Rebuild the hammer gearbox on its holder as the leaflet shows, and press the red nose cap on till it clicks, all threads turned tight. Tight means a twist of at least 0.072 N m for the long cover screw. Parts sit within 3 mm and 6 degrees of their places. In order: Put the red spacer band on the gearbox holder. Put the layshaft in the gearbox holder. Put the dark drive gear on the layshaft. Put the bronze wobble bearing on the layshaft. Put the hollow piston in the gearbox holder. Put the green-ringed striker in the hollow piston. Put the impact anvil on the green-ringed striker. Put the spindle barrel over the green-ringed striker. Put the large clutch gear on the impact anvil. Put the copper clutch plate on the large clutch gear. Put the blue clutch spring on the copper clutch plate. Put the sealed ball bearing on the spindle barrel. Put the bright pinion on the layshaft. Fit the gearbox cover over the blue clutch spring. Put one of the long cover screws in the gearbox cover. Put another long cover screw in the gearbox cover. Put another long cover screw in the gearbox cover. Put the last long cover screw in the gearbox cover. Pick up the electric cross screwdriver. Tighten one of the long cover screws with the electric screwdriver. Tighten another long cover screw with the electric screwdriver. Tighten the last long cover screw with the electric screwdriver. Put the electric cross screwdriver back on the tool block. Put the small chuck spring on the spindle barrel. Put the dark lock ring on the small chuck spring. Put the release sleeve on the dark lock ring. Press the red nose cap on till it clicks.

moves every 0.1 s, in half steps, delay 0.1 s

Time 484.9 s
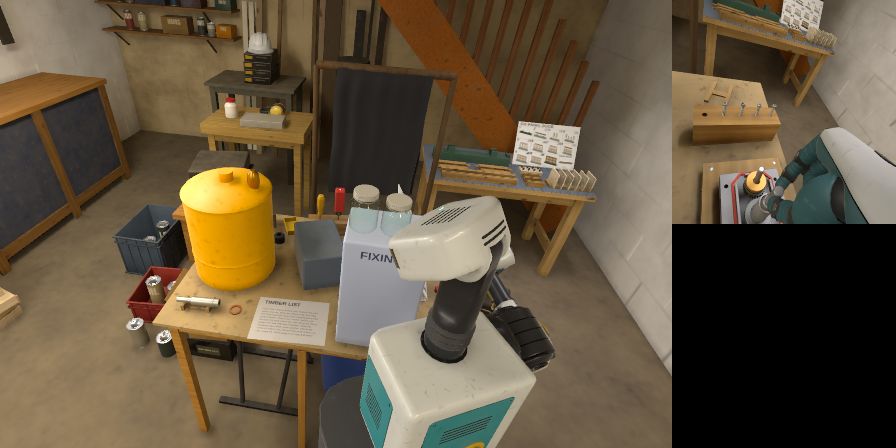C535 R646727506485597521569495572000t516537624i516558625m507545562r490543556l478542551e628690396

hold
hold
hold
Rt501507498i501494498
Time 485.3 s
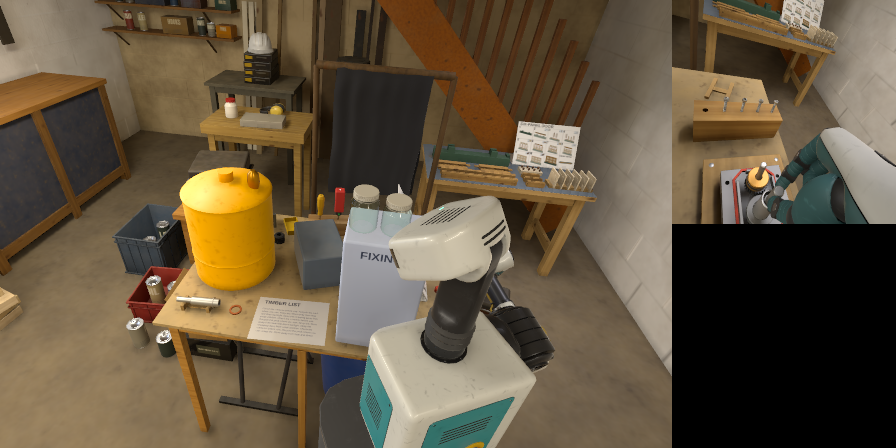C535 R646729505485597521569495572000t516537624i516558625m507545562r490543556l478542551e628691396

Rt500501500i500499500
Rt500498500i500502500
Rt500496500i500504500
Rt500492500i500506500m500500502r500499502l500499501
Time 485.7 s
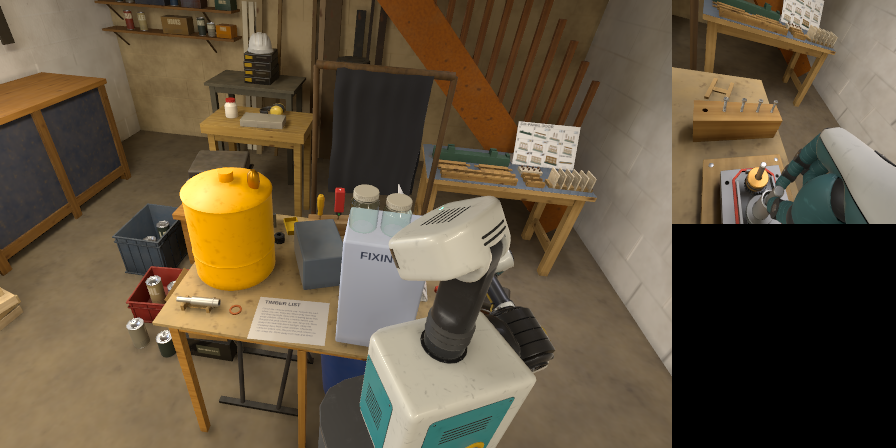C535 R646729505485597521569495572002t516536625i516560625m507545562r490543556l478542551e628691396

Ri500506500m500499507r500496503l501497503
Ri499502500m500499505r500499505l500499504
Rm499500506r500499504l500499503
R499482498m499500502r500501505l501499506
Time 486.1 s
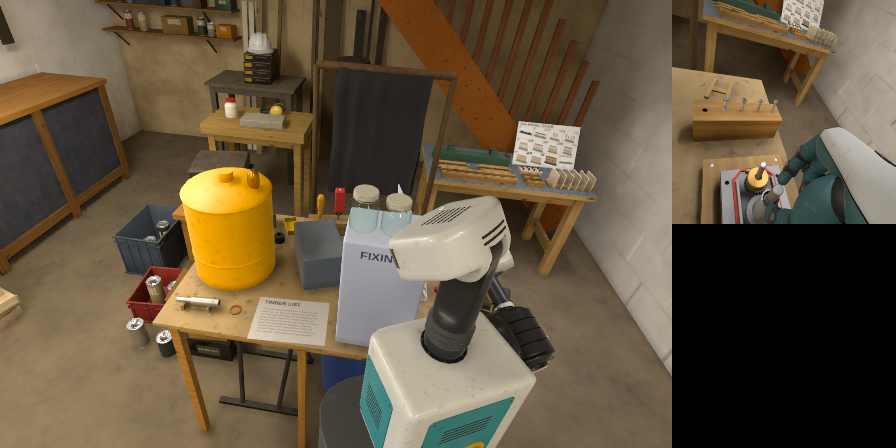C535 R646729505485597521569495572012t515528625i516566625m507544568r490540559l478540553e628691396

R499458498m500500502r500499505
R493430497502496499500m500500502
R484410496508488498500r500500502
R471398494511482496500m500500502r500500501
